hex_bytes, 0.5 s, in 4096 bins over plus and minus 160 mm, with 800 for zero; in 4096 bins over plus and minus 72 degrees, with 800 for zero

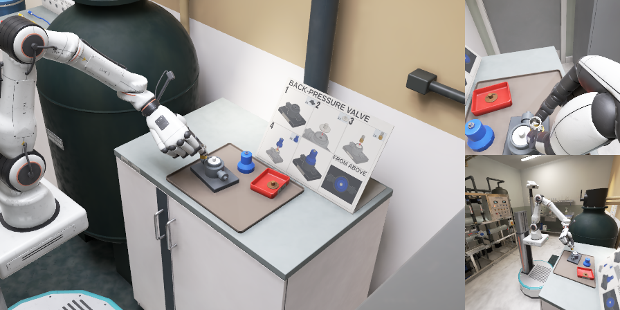R -84 1067 1496, 59 77 22, 34 1 -94, 5, tips 22 47 176, 23 83 178, 9 64 89, -15 60 79, -31 59 73. Camera 2055, 1 59 81, 100 -2 0

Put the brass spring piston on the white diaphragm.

8E27F89917EF7FE804FFF800800800800800800800800800800800800800800800
